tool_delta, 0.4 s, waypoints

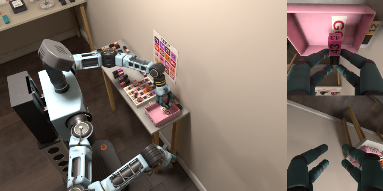R 60 1042 471, 28 88 37, -80 0 60, 27, tips 19 -22 131, 19 21 131, -19 21 131, -19 -21 131. L 89 1133 832, 24 89 -39, 85 0 53, 16, tips 19 15 131, 19 -17 131, -19 -12 130, -19 11 129. Base. Camera 1228, -3 78 62, 100 4 0

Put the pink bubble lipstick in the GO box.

R500500500500500500501t500500500i500500500m500500500r500500500 L518500532499501500485t500496499i500506497m500501499r500500500 B500500500
